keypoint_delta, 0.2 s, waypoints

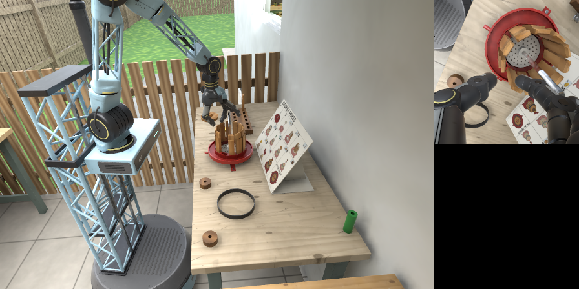R -34 595 1136, 8 100 4, 83 -9 54, 27, tips 0 -27 176, 30 110 168, 0 23 178, -30 108 169. Base. Camera 829, -3 54 84, 100 6 0

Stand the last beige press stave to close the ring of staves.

R500445513495500497503500503t500498500i500513490m500503500r500514490 B500500500
